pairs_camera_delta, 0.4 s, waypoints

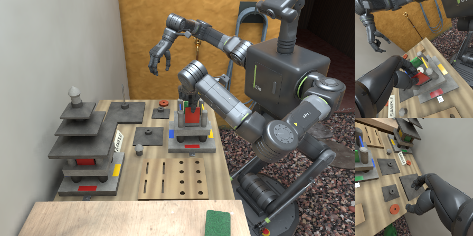R -75 -222 1218, 0 83 56, -76 37 -54, 51, tips 15 13 124, 24 79 125, 6 80 125, -10 40 66, -22 39 59. L 59 -36 991, 0 80 60, 3 60 -80, 1, tips 15 -39 125, 24 -55 125, 6 -55 126, -10 -42 56, -22 -41 51. Base. Camera 700, 0 -83 -56

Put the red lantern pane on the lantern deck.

R: position x=+0 y=+0 z=+1 thumb thumb_x=+0 thumb_y=+0 thumb_z=+0 index index_x=+0 index_y=+0 index_z=+0 middle middle_x=+0 middle_y=+0 middle_z=+0 ring ring_x=+0 ring_y=+0 ring_z=+0 little little_x=+0 little_y=+0 little_z=+0 | L: position x=+0 y=+9 z=+6 rotation rx=+0.0 ry=+0.1 rz=+0.0 grip=-1 thumb thumb_x=+1 thumb_y=-17 thumb_z=-6 index index_x=-2 index_y=+8 index_z=-3 middle middle_x=-1 middle_y=+9 middle_z=-5 ring ring_x=-1 ring_y=-1 ring_z=-1 little little_x=+0 little_y=-1 little_z=-1 | base forward=+0 left=+0 turn_left=+0.0
